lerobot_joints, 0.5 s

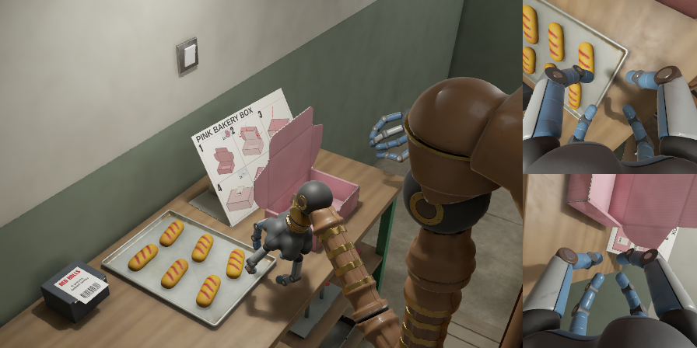R joints 84 41 -86 104 76 -57 4, 723 -303 1004, 57 60 -56, 79 -20 58, 42, tips 0 -31 179, 30 0 179, 0 30 179, -30 0 179. L joints 13 -7 -19 130 -14 -101 94, 545 239 925, 39 16 -91, 10 -99 -13, 85, tips 0 52 179, 52 0 179, 0 -52 179, -52 0 179. Torso joints 460. Base. Camera -320 846 1936, 68 -46 -57, -56 -83 0
{"right_j1.pos": 83.8, "right_j2.pos": 41.0, "right_j3.pos": -85.9, "right_j4.pos": 103.6, "right_j5.pos": 76.0, "right_j6.pos": -57.0, "right_j7.pos": 4.1, "right_grip.pos": 21, "right_thumb_x.pos": 0.0, "right_thumb_y.pos": -31.3, "right_thumb_z.pos": 178.8, "right_index_x.pos": 30.1, "right_index_y.pos": 0.0, "right_index_z.pos": 178.6, "right_middle_x.pos": 0.0, "right_middle_y.pos": 30.1, "right_middle_z.pos": 178.6, "right_ring_x.pos": -30.0, "right_ring_y.pos": 0.0, "right_ring_z.pos": 178.6, "left_j1.pos": 13.1, "left_j2.pos": -7.1, "left_j3.pos": -18.8, "left_j4.pos": 130.2, "left_j5.pos": -13.6, "left_j6.pos": -100.7, "left_j7.pos": 94.4, "left_grip.pos": 43, "left_thumb_x.pos": 0.0, "left_thumb_y.pos": 52.3, "left_thumb_z.pos": 178.8, "left_index_x.pos": 52.2, "left_index_y.pos": 0.0, "left_index_z.pos": 178.7, "left_middle_x.pos": 0.0, "left_middle_y.pos": -52.3, "left_middle_z.pos": 178.7, "left_ring_x.pos": -52.3, "left_ring_y.pos": 0.0, "left_ring_z.pos": 178.7, "t1.pos": 460.4, "forward.pos": 0.0, "left.pos": 0.0, "turn_left.pos": 0.0}

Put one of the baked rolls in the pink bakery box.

{"right_j1.pos": 83.7, "right_j2.pos": 40.7, "right_j3.pos": -86.0, "right_j4.pos": 103.3, "right_j5.pos": 75.9, "right_j6.pos": -56.8, "right_j7.pos": 3.8, "right_grip.pos": 21, "right_thumb_x.pos": 0.0, "right_thumb_y.pos": -31.3, "right_thumb_z.pos": 178.0, "right_index_x.pos": 30.4, "right_index_y.pos": 0.0, "right_index_z.pos": 178.7, "right_middle_x.pos": 0.0, "right_middle_y.pos": 30.4, "right_middle_z.pos": 178.7, "right_ring_x.pos": -30.4, "right_ring_y.pos": 0.0, "right_ring_z.pos": 178.7, "left_j1.pos": 14.7, "left_j2.pos": 1.5, "left_j3.pos": -16.9, "left_j4.pos": 120.9, "left_j5.pos": -9.5, "left_j6.pos": -99.0, "left_j7.pos": 93.3, "left_grip.pos": 43, "left_thumb_x.pos": 0.0, "left_thumb_y.pos": 52.1, "left_thumb_z.pos": 178.7, "left_index_x.pos": 52.3, "left_index_y.pos": 0.0, "left_index_z.pos": 178.6, "left_middle_x.pos": 0.0, "left_middle_y.pos": -52.4, "left_middle_z.pos": 178.6, "left_ring_x.pos": -52.3, "left_ring_y.pos": 0.0, "left_ring_z.pos": 178.6, "t1.pos": 460.5, "forward.pos": -0.3, "left.pos": -0.1, "turn_left.pos": 0.0}
